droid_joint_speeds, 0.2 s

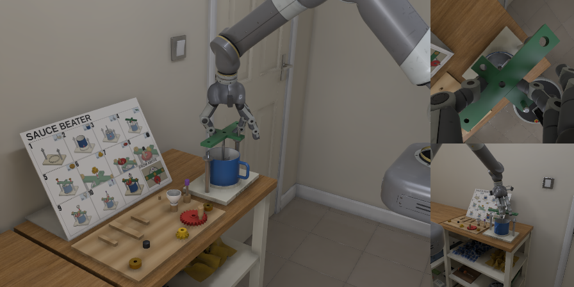R joints -21 37 -21 92 -11 55 121, 685 13 192, 13 -16 -98, -69 -72 3, 47, tips 0 -37 175, 30 96 176, 0 33 178, -30 95 176. Torso joints 847. Camera -42 1059 669, 54 -75 -38, -80 -60 3

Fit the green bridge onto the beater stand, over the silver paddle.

[0.01, 0.04, 0.01, 0.00, 0.06, -0.04, 0.03, 0.79, 0.000, 0.000, 0.000, 0.000, 0.000, 0.000, 0.000, 0.000, 0.000, 0.000, 0.000, 0.000, 0.000]
